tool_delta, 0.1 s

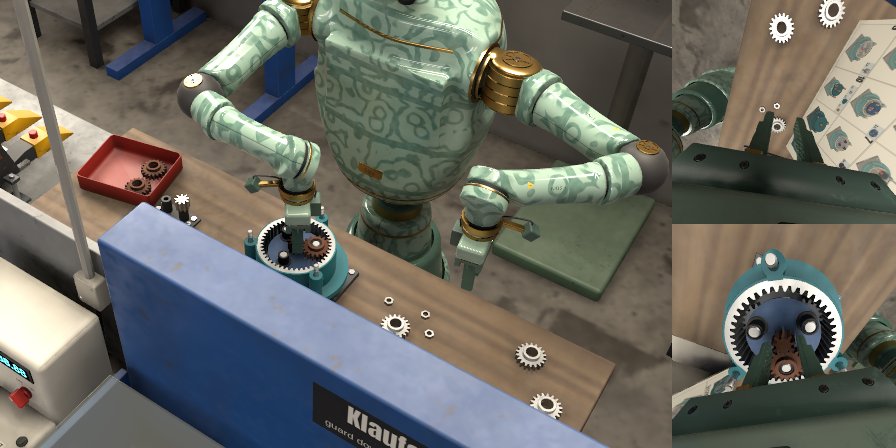R -41 1269 1219, 0 100 0, -6 0 100, 35. L 274 1187 1057, 0 100 0, -40 0 -92, 29. Base. Camera 1404, 2 71 71, 100 -3 0

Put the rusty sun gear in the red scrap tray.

R500500500500500500466 B500500500
